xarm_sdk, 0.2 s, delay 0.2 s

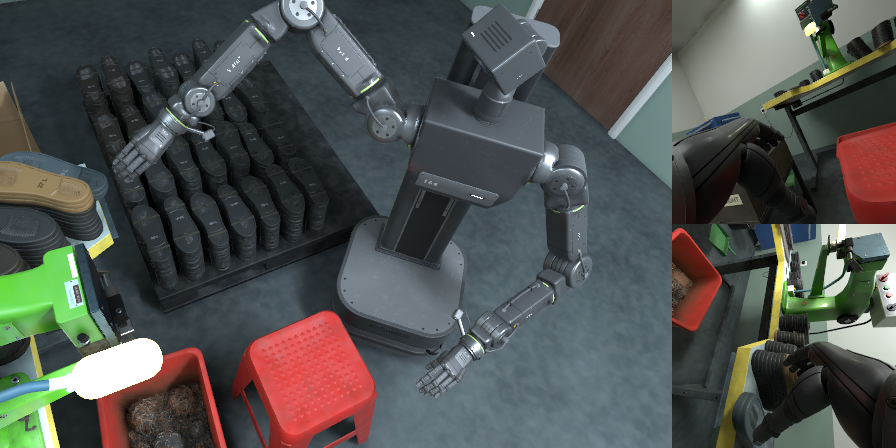R 348 -712 861, 15 -66 -73, 99 8 12, 80, tips 13 -7 104, 18 86 105, 3 85 106, -10 85 102, -23 84 88. L 492 60 582, 40 -53 -75, -78 24 -58, 81, tips 13 10 103, 18 -88 105, 3 -90 105, -10 -90 102, -23 -88 86. Camera 967 -193 1706, -59 -5 -80, -27 95 14
right.set_servo_cartesian([347.6, -712.0, 861.3, 170.5, 41.9, 88.4])
right.set_gripper_position(839)
right.move_thumb(12.9, -6.8, 104.4)
right.move_index(17.9, 85.6, 105.0)
right.move_middle(3.2, 85.2, 105.6)
right.move_ring(-10.4, 85.3, 102.4)
right.move_little(-23.3, 84.4, 87.7)
left.set_servo_cartesian([492.3, 60.0, 581.6, -142.1, -18.3, -121.1])
left.set_gripper_position(850)
left.move_thumb(12.7, 10.2, 103.1)
left.move_index(18.1, -88.3, 104.5)
left.move_middle(3.2, -89.6, 105.5)
left.move_ring(-10.2, -90.0, 102.3)
left.move_little(-23.4, -87.7, 85.8)

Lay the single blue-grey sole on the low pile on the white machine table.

finish()
